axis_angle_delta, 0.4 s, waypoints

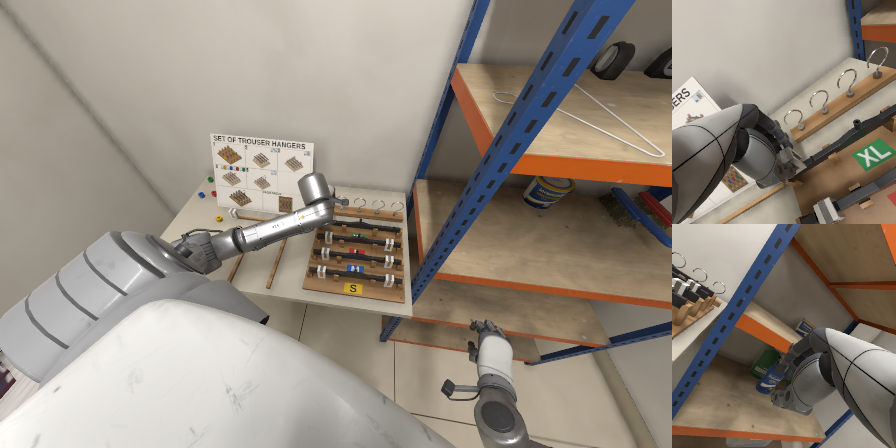R 447 -187 922, 49 5 -87, 87 7 49, 26, tips 15 30 134, 25 71 135, 6 72 136, -11 72 131. L 578 373 968, 0 0 -100, -91 -42 0, 17, tips 16 -35 134, 26 -68 135, 7 -68 135, -11 -46 60. Base. Head 33 51. Camera 119 41 1593, 53 34 -78, 55 -84 0

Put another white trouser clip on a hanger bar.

right position: 0.0 0.0 0.0; gripper: 2.6; thumb: 0.0 0.0 0.0
left position: 0.4 -1.1 0.1; rotation: -0.84 0.28 -0.47 0.7; gripper: 0.3; thumb: -0.2 -0.7 -0.2; index: 0.0 0.3 -0.1; middle: 0.0 0.4 -0.2; ring: 0.0 0.0 0.0
base: 0.0 0.0 0.0
